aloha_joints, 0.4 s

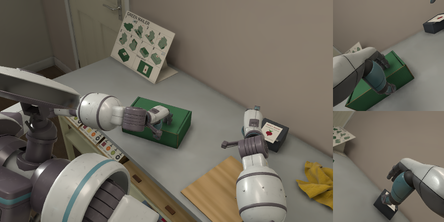R joints 41 64 -6 115 38 -33 27, 780 -431 174, 64 7 -77, 75 17 64, 62, tips 22 17 153, 30 99 155, 5 100 154. L joints 96 25 -79 122 16 -97 80, 679 -84 93, 30 -1 -95, -95 5 -30, 66, tips 21 -15 153, 30 -100 155, 6 -103 155. Torso joints 392. Base. Camera -271 -556 1059, 70 34 -63, 45 -89 2
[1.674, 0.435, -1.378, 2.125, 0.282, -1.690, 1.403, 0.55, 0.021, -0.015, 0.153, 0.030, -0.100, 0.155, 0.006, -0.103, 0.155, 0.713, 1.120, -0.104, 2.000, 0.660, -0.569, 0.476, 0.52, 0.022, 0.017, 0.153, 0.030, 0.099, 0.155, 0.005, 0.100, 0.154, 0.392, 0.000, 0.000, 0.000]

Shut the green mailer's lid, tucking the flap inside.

[1.668, 0.435, -1.374, 2.116, 0.302, -1.688, 1.402, 0.43, 0.022, -0.016, 0.154, 0.030, -0.100, 0.155, 0.006, -0.092, 0.155, 0.597, 0.846, 0.041, 1.997, 0.113, -0.655, 0.748, 0.52, 0.022, 0.017, 0.153, 0.030, 0.098, 0.155, 0.006, 0.100, 0.154, 0.392, 0.000, 0.000, -0.001]
